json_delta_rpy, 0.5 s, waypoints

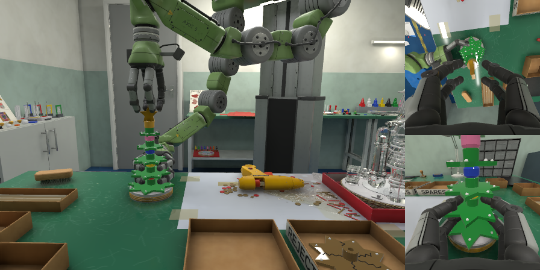R 600 -4 52, 67 74 -6, 74 -67 0, 30, tips 18 -23 146, 18 23 146, -18 23 147, -18 -23 147. L 604 0 230, 1 0 -100, 80 60 1, 33, tips 19 24 147, 18 -25 147, -18 -25 147, -18 27 147. Base. Camera 936 532 270, -69 -70 -18, -72 70 1

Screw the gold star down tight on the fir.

{"right": {"position": {"x": -3.7, "y": 0.1, "z": -8.8}, "rotation": {"roll": -0.2, "pitch": 0.5, "yaw": 0.1}, "thumb": {"thumb_x": 0.0, "thumb_y": -0.1, "thumb_z": 0.1}, "index": {"index_x": 0.0, "index_y": 0.3, "index_z": 0.1}, "middle": {"middle_x": 0.0, "middle_y": -1.5, "middle_z": -0.2}, "ring": {"ring_x": 0.0, "ring_y": 0.1, "ring_z": -1.0}}, "left": {"position": {"x": 0.6, "y": 0.2, "z": -12.6}, "rotation": {"roll": 0.1, "pitch": 0.0, "yaw": 11.1}, "grip": 0.14, "thumb": {"thumb_x": 0.0, "thumb_y": -7.6, "thumb_z": -0.1}, "index": {"index_x": 0.0, "index_y": 8.4, "index_z": -0.2}, "middle": {"middle_x": 0.0, "middle_y": 8.3, "middle_z": -0.5}, "ring": {"ring_x": 0.0, "ring_y": -9.4, "ring_z": -0.6}}, "base": {"forward": -0.1, "left": 0.0, "turn_left": 0.0}}
